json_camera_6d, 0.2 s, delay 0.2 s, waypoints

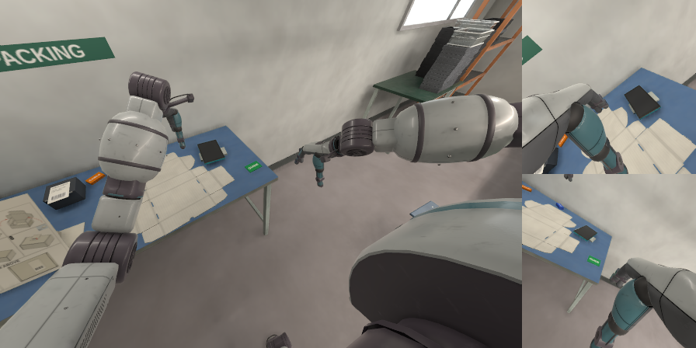R 194 -12 704, 0 69 72, -44 -65 62, 119, tips 21 -14 152, 30 130 154, 6 130 155. L -342 -162 729, 0 69 72, 44 65 -62, 119, tips 21 13 152, 30 -130 154, 6 -130 154. Base. Head -26 46. Camera 1535, 0 -69 -72
{"right": {"position": [0.194, -0.012, 0.704], "rotation": [-0.898, 0.316, -0.306, -0.440, -0.648, 0.622], "gripper": 0.119, "thumb": [0.021, -0.014, 0.152], "index": [0.030, 0.130, 0.154], "middle": [0.006, 0.130, 0.155]}, "left": {"position": [-0.342, -0.162, 0.729], "rotation": [0.899, -0.316, 0.305, 0.439, 0.648, -0.623], "gripper": 0.119, "thumb": [0.021, 0.013, 0.152], "index": [0.030, -0.130, 0.154], "middle": [0.006, -0.130, 0.154]}, "base": [0.000, 0.000, 0.000], "head": [-0.456, 0.804]}

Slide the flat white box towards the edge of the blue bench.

{"right": {"position": [0.189, -0.020, 0.713], "rotation": [-0.898, 0.314, -0.307, -0.439, -0.649, 0.621], "gripper": 0.119, "thumb": [0.021, -0.014, 0.152], "index": [0.030, 0.130, 0.154], "middle": [0.006, 0.130, 0.155]}, "left": {"position": [-0.341, -0.162, 0.729], "rotation": [0.898, -0.317, 0.306, 0.440, 0.646, -0.623], "gripper": 0.119, "thumb": [0.021, 0.013, 0.152], "index": [0.030, -0.130, 0.154], "middle": [0.006, -0.130, 0.154]}, "base": [0.000, 0.000, 0.000], "head": [-0.456, 0.804]}
